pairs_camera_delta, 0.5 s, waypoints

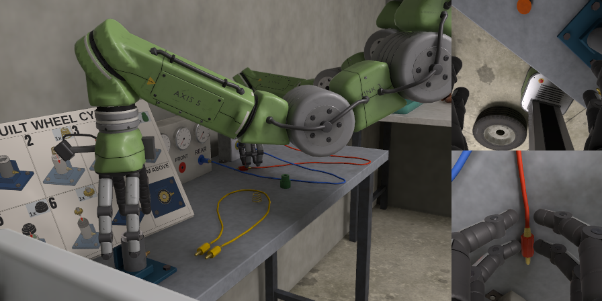R 81 37 1501, 6 96 26, 22 24 -94, 15, tips 19 -16 145, 18 15 144, -18 15 145, -18 -15 144. L -146 113 705, 4 96 26, -5 -26 96, 126, tips 18 74 147, 18 -74 147, -18 -74 147, -18 74 147. Base. Camera 453, -4 -97 -26

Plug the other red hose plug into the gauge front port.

R: position x=+1 y=+11 z=+2 rotation rx=+0.1 ry=+0.0 rz=+0.2 grip=-8 thumb thumb_x=+0 thumb_y=+5 thumb_z=+1 index index_x=+0 index_y=-4 index_z=+2 middle middle_x=+0 middle_y=-1 middle_z=+2 ring ring_x=+0 ring_y=+1 ring_z=+2 | L: position x=+0 y=+0 z=+0 | base forward=+0 left=+0 turn_left=+0.0
